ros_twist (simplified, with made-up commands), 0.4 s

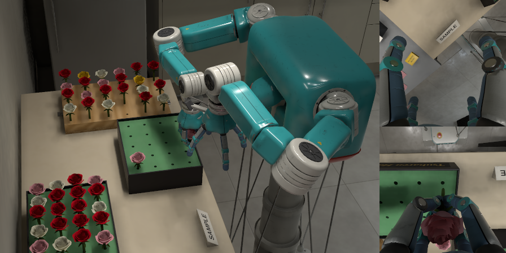R 343 -36 117, 0 1 -100, 74 67 1, 1, tips 0 -7 123, 7 0 123, 0 8 123, -8 0 123. L 350 227 305, 0 0 -100, 0 -100 0, 126, tips 0 73 123, 73 0 123, 0 -73 123, -73 0 123. Base. Camera 752 1315 1259, -23 -76 -61, -96 26 3

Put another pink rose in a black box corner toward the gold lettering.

right_twist: {linear: {x: -0.002, y: -0.004, z: -0.053}, angular: {x: 0.00, y: 0.00, z: 0.00}}
right_gripper: {position: 0.000}
right_thumb: {thumb_x: -0.003, thumb_y: -0.003, thumb_z: 0.001}
right_index: {index_x: 0.000, index_y: 0.000, index_z: 0.000}
right_middle: {middle_x: 0.000, middle_y: 0.000, middle_z: 0.000}
right_ring: {ring_x: 0.000, ring_y: 0.000, ring_z: 0.000}
left_twist: {linear: {x: 0.000, y: 0.000, z: 0.000}, angular: {x: 0.00, y: 0.00, z: 0.00}}
left_gripper: {position: 0.126}
left_thumb: {thumb_x: 0.000, thumb_y: 0.000, thumb_z: 0.000}
left_index: {index_x: 0.000, index_y: 0.000, index_z: 0.000}
left_middle: {middle_x: 0.000, middle_y: 0.000, middle_z: 0.000}
left_ring: {ring_x: 0.000, ring_y: 0.000, ring_z: 0.000}
cmd_vel: {linear: {x: 0.000, y: 0.000}, angular: {z: 0.000}}
